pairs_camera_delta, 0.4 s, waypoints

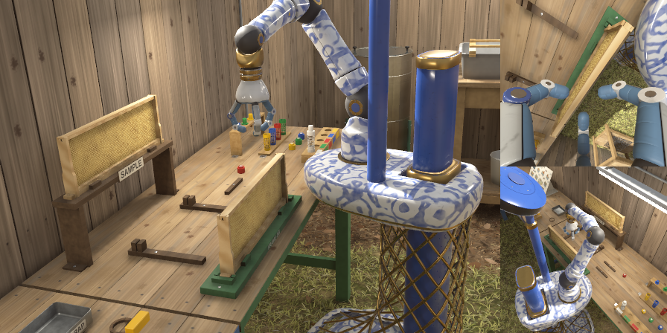R 12 -92 1532, 6 94 34, 93 7 -35, 47, tips 0 -32 132, 27 16 133, -27 15 132. Base. Camera 726, -6 -94 -35

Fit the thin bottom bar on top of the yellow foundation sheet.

position x=-2 y=-22 z=+22 rotation rx=+0.4 ry=+0.1 rz=-0.3 grip=+1 thumb thumb_x=+0 thumb_y=+0 thumb_z=+0 index index_x=+0 index_y=+0 index_z=+0 middle middle_x=+0 middle_y=+0 middle_z=+0
